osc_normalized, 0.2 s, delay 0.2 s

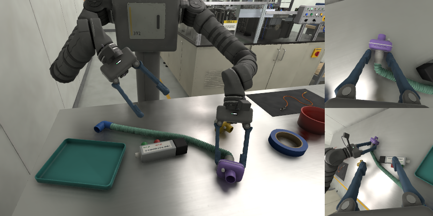R 627 5 1036, 40 65 -65, 47 -75 -46, 85. L 732 229 886, 62 -16 -77, -36 -93 -9, 50. Camera 1079 -8 1306, -84 8 -54, 8 100 2

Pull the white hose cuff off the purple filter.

[0.000, 0.000, 0.000, 0.000, 0.000, 0.000, -0.37, -0.001, 0.003, -0.002, -0.001, 0.004, 0.000, 0.84]
